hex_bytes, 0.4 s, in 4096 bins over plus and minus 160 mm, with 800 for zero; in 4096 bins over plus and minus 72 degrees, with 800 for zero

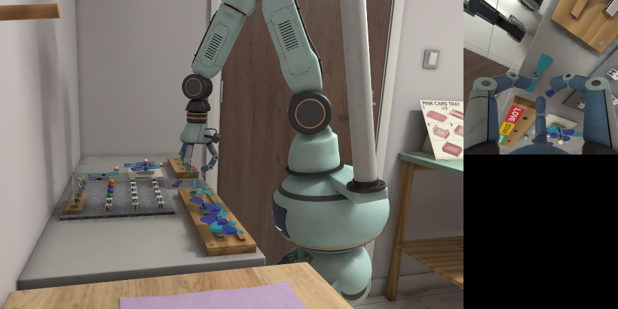R -99 272 1102, -1 100 0, -97 -1 -24, 34, tips 0 -25 133, 22 12 133, -22 12 133. Base. Camera 314, 1 19 98, 100 -4 0

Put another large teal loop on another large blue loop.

7D87F1938800800800C25800800800800800800800800800800800800
